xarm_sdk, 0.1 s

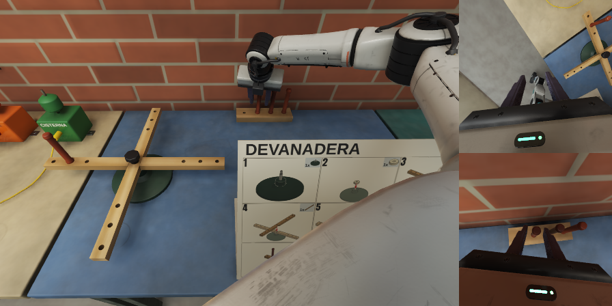R 631 -462 74, 36 -35 -86, -70 -72 1, 42. L 380 330 345, 0 0 -100, 53 -85 0, 54. Base. Head -31 48. Camera 137 -41 503, 57 -34 -74, -52 -86 0
right.set_servo_cartesian([630.8, -462.2, 74.1, 179.6, -30.2, -44.1])
right.set_gripper_position(282)
left.set_servo_cartesian([380.4, 329.8, 344.5, 179.8, -0.1, 32.2])
left.set_gripper_position(361)
base.move(0.0, 0.0, 0.0)
head.move(-31.0, 48.1)

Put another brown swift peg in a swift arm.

right.set_servo_cartesian([630.7, -462.6, 74.8, 179.7, -30.3, -44.1])
right.set_gripper_position(16)
